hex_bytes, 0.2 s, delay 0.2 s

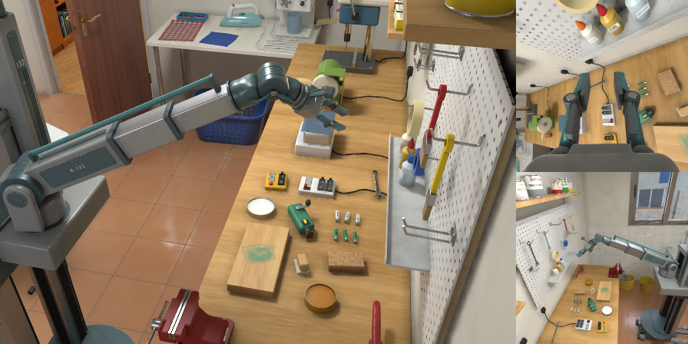R 215 696 1170, 80 57 18, -24 57 -78, 32. Base. Camera 1199, 0 60 80, 100 0 0

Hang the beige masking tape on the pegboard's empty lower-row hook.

800800800800800800AB989E800800
